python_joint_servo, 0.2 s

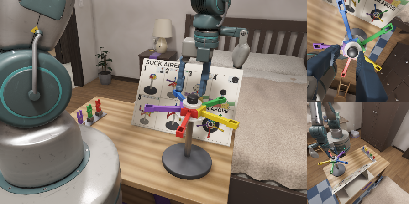R joints 13 18 120 0 42 142, 443 -112 275, 0 1 -100, 42 -91 -1, 48. Torso joints 249. Camera -121 -410 543, 69 58 -44, 65 -76 1
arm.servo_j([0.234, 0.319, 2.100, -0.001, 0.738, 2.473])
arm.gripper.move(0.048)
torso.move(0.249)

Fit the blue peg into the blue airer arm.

arm.servo_j([0.206, 0.253, 2.103, 0.001, 0.803, 2.497])
arm.gripper.move(0.032)
